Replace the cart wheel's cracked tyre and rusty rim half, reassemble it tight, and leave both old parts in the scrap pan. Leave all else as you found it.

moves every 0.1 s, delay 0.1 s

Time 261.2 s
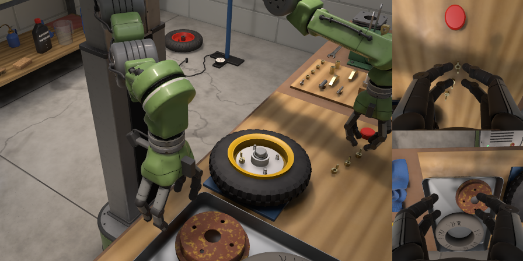C538 R484648382500600500559500581072t519456647i518544647m482544647r482456647e463611452 L608676463500600500582500443016t518516647i518484647m482484647r482516647e556597518

L499515502
L499512502
hold
hold
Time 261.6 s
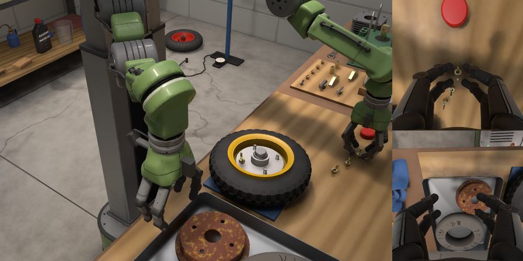C538 R484648382500600500559500581072t519456647i518544647m482544647r482456647e463611452 L608683462500600500582501443016t518516647i518484647m482484647r482516647e558597517

hold
L499499502
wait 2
Lt500495500i500505500m500506500r500495500
hold
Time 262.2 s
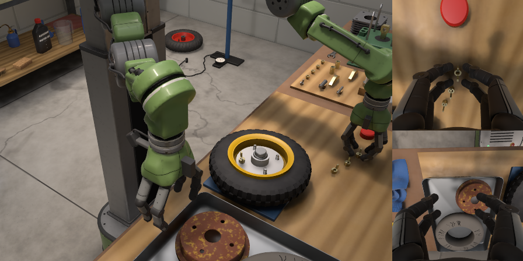C538 R484648382500600501559500581072t519456647i518544647m482544647r482456647e463611452 L608684462500600500582500443016t518516647i518484647m482484647r482516647e557597517

Lt500495500i500505500m500506500r500495500
Lt500495500i500505500m500506500r500494500
Lt500495500i500505500m500506500r500494500
Lt500495500i500505500r500494500
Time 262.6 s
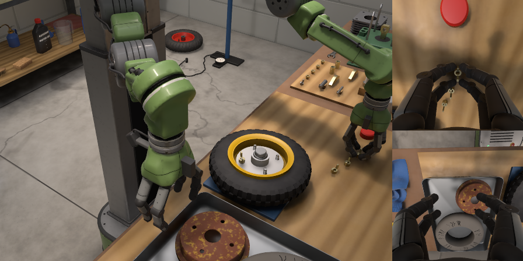C538 R484648382500600500559500581072t519456647i518544647m482544647r482456647e463611452 L608684462500600500582500443003t518509647i518490647m482492647r482509647e557597517

Lt500495500i500506500m500501499r500499499
Lt500496498i500507497m500508496r500493496
L499497502t500492496i500513493m500514493r500487493
L499491501
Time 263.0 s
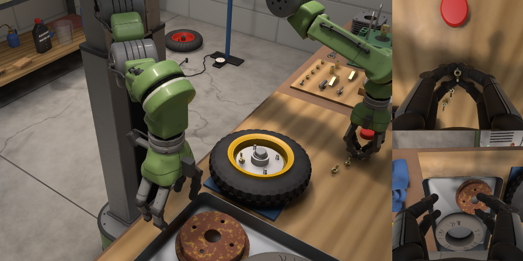C538 R484648382500600500559500581072t519456647i518544647m482544647r482456647e463611452 L608683462500600500582500443000t518507647i518492647m482493647r482508647e557597517

L500481501i500511494m500512495r500488495
L500472501t500493496
L498462501
L494452500t500492496i500514494m500513494r500486494
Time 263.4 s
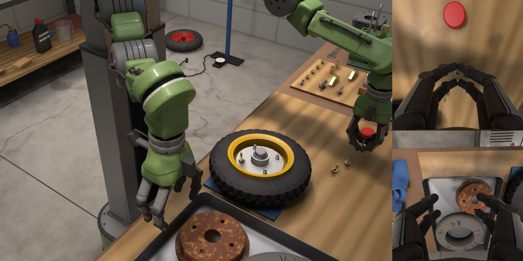C538 R484648382500600501559500581072t519456647i518544647m482544647r482456647e463611452 L608675462500600500582500443000t519507646i518492646m482494647r482507646e556597518

L481453496500495500500t500490495i500515493m500515493r500485493
L463464489500486500500i500516492m500516492r500484492
L448479484501480500500
L441488481501478501500m500515492
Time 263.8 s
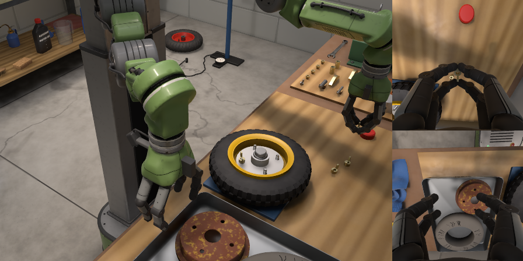C538 R484648382500600501559500581072t519456647i518544647m482544647r482456647e463611452 L598659459501600499588499453000t519507646i518493646m482495646r482507646e550595520

L438494480500478501500e471503497
L439495480500478501500e472502496
L439495481500478501500r500486494e473500495
L440495481500478501500
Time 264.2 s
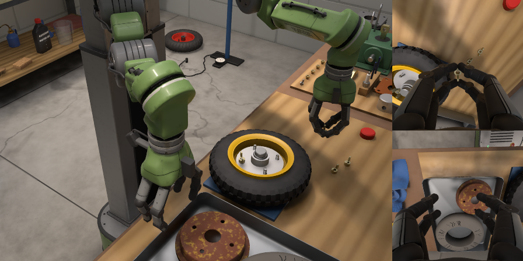C538 R484648382500600501559500581072t519456647i518544647m482544647r482456647e463610452 L573656451501600500598499482000t519507646i518492646m482496646r482506646e537596520

L443496482500479501500
L451496484500482501500
L463502489500486501500
L477511493500491501500
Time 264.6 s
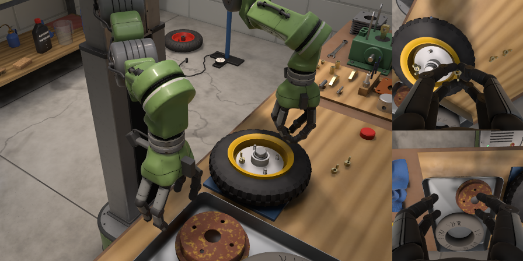C538 R484648382500600501559500581072t519456647i518544647m482544647r482456647e463610452 L552655444501600500600499510000t519507646i518492646m482496646r482506646e528594518

L488518498t499491496i501514493m500512494r501488494
L496519500499499500500i501514493r501488494
L500515502t499493497i501511495m500509496r501491496
L500507502i501511495r501490496
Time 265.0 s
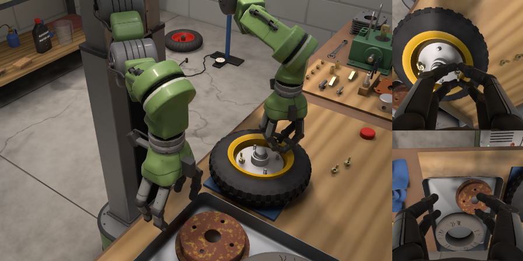C538 R485648382500600500559500581072t519456647i518544647m482544647r482456647e463610452 L547662442500600500599500516000t519507646i518492646m482496645r482506646e525596517

L500501502500500500500i501511495r501491496
Lm500510495r501490495
hold
L500499501
Li501512495r501491496
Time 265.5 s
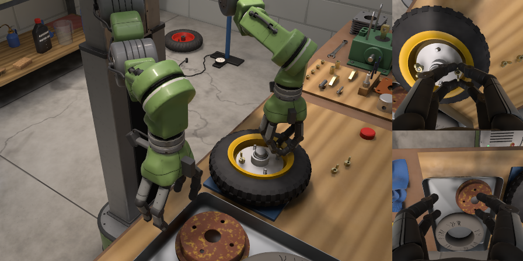C538 R484648382500600500559500581072t519456647i518544647m482544647r482456647e463610452 L547663442500600500599500516000t519507646i518492646m482496646r482506646e525597517

hold
hold
L499500501
L499501500
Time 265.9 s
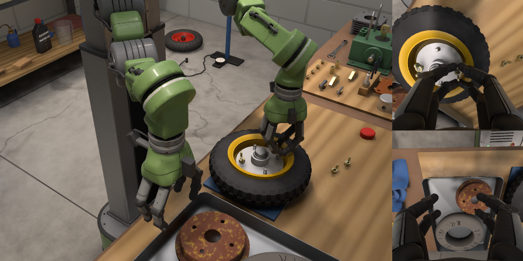C538 R484648382500600500559500581072t519456647i518544647m482544647r482456647e463610452 L547663442500600500599500516000t519507646i518492646m482497645r482507646e525597516

L500502500
L500503500
L500503501
L500503501i501512495r501490496
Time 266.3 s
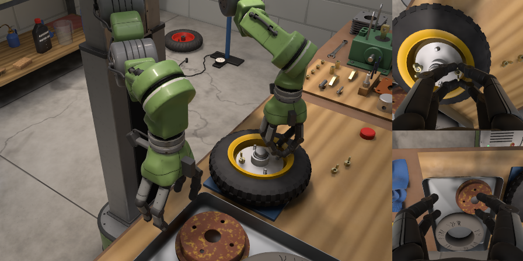C538 R484648382500600500559500581072t519456647i518544647m482544647r482456647e463610452 L547664442500600500599500516000t519507646i518492646m482497645r482507646e525597516

L500503501i501512495r501490496
L500503501i501512495r501490496
L499503502i501512495r501490496
Li501512495r501490496
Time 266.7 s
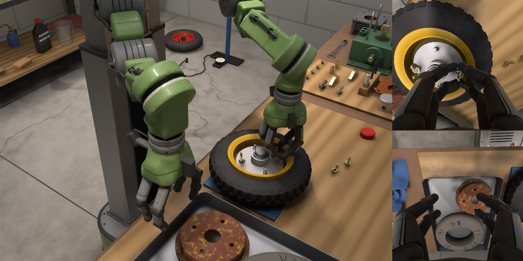C538 R484648382500600500559500581072t519456647i518544647m482544647r482456647e463610452 L547666442500600500599500516000t519507646i518492646m482497645r482507647e525598516

Li501512494r501489495
Lt499492496i501512494r501489495
Lt499493496i501512494r501490495
Li501512495r502489495
Li502512495r502490496
Lt499493497i502512495r502490496
Li502512494r502489495
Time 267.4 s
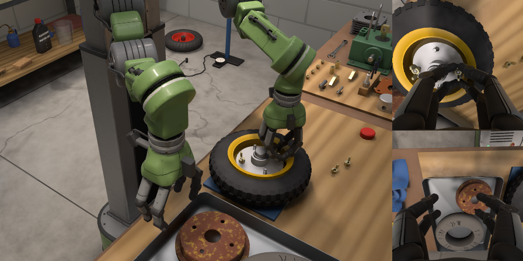C538 R484648382500600501559500581072t519456647i518544647m482544647r482456647e463610452 L547666442500600500599500516000t518507646i518492647m482497645r482507647e525598516

Lt499494497i501511495m500508496r501491496
Lt500497499i501505498m500504498r501496498
Lt501500500i500499500m500499500r500501500
Lt500501500i500499500
L500499502t500502500i500498500m500498500r500502500
Lt500502500i500498500m500498500r500502500
Lt500504500i500496500m500496500r500504500
Lt500505500i500495500m500490501r500508500
Li500496500m500490501r500506500
